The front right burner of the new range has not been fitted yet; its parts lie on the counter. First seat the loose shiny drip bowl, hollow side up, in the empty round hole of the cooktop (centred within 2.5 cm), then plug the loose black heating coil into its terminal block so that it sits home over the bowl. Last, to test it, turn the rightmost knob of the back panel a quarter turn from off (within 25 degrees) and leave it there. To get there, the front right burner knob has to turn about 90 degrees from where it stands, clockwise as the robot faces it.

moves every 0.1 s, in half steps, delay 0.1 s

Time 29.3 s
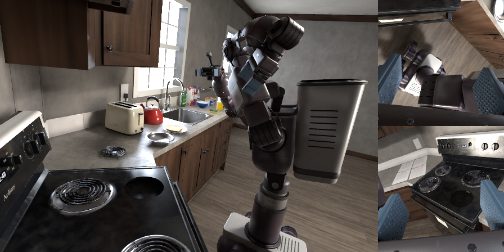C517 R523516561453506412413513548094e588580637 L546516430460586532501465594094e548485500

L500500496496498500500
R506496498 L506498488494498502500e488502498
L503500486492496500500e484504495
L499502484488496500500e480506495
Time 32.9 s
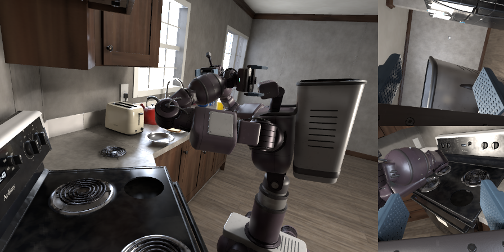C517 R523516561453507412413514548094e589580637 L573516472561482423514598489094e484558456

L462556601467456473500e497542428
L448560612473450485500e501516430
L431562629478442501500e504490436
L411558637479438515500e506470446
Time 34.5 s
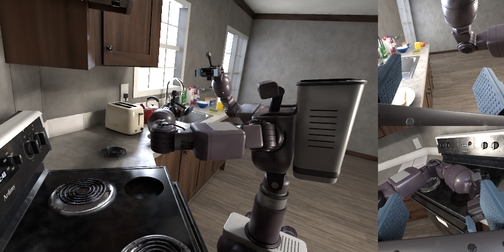C517 R523516561453507412413514548094e589580637 L499566563549477584587521455094e485572438

L377602537456448444500e506546502
L383604524460446443500
L386602512466446443500
L392600500470446443500
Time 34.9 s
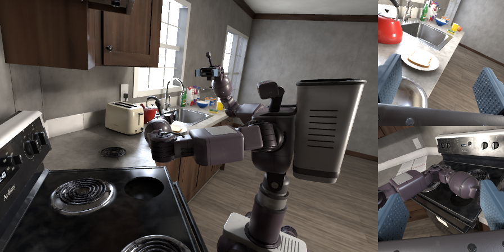C517 R523516561453507412413514548094e589580637 L472590569505496600596472494094e486583438

L402598492474448443500
L411590485476450445500
L425582483478452445500
L443570482480458447500e506530508
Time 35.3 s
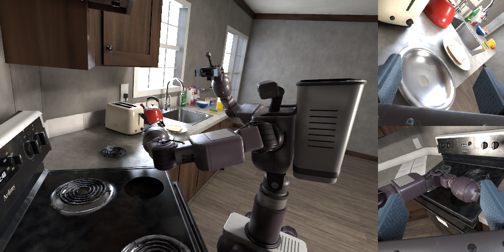C517 R523516561453507412413514548094e589580637 L456607567478515596578444527094e487589439

L461560483484466449500e506528508
L481548487486476454500e506524508
L494532492489482460500e506518508
L504526494489488466500e504514508
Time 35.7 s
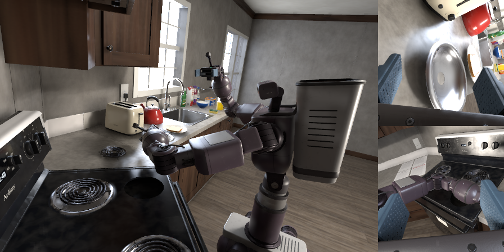C517 R523516561453507412413514548094e588580637 L449619563466538586545426550094e489595441

L510520498491494468500e502512508
L512516500491498470500e502508508
L516512501493500472500e502506508
L520506501493502474500e502506506
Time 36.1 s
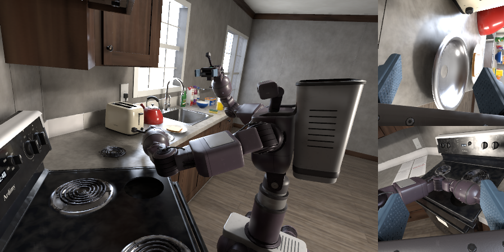C517 R523516561453507412413514548094e588580637 L451623563472548583529422555094e489597442

L522508499493504474500e502506506
L522508501495504476500e500504506
L522504501495506478500e500502504
L522500501495506480500e500504504
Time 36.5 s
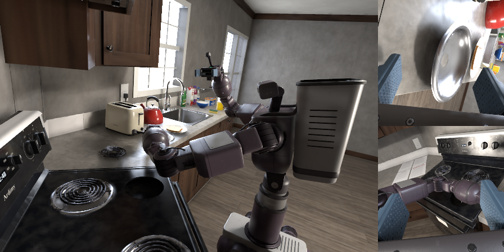C517 R523516561453507412413514548094e589580637 L456624563483555582517420558094e490598443

L520498501495506482500
L520500501497506484500
L520498499497506486500
L518498499497506486500
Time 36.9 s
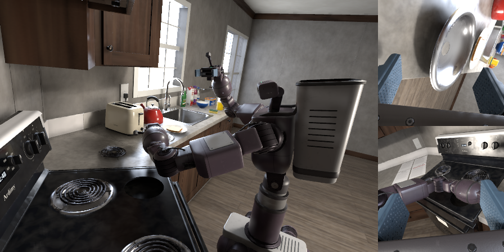C517 R523516561453507412413514548094e588580637 L460624563494559580509420559094e490599444

L516498499498506488500
L512498502500504488500
L512500502500504490500
L510498500500504494500
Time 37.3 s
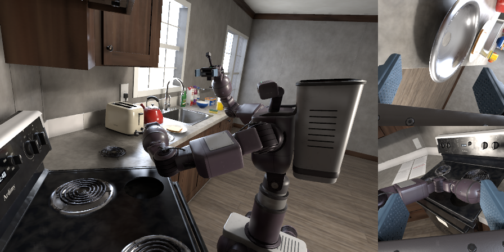C517 R523516561453507412413514548094e588580637 L463623563502560580505420560094e490599445

L508498500500504496500
L506498500500502496500
hold
hold
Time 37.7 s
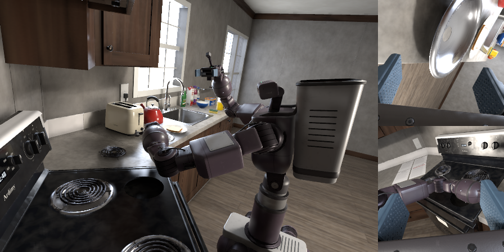C517 R523516561453507412413514548094e588580637 L464623563505560580504420560094e490599445

L500500502500500500460
L500504506500500500460
L500510512500500500460
L503514516
L501516516500500500460
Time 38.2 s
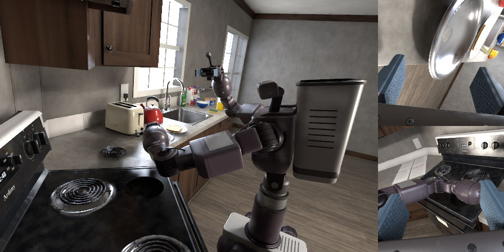C517 R523516561453507412413514548094e588580637 L465625565505560580503420560071e490600447

L501520518500500500460
L503526524500500500471
L503534536
L504538542
